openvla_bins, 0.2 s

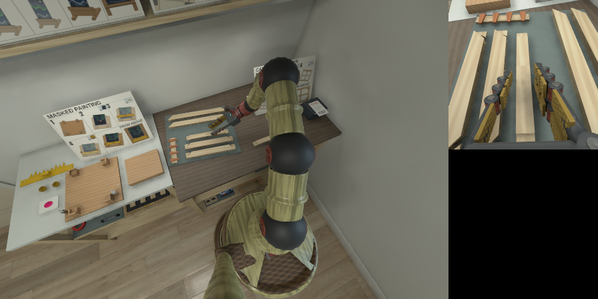R -67 -123 1027, -78 43 45, -21 -86 46, 38. Base. Camera 914, 0 -47 -88

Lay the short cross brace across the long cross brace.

128 132 137 130 128 128 74 128 128 128
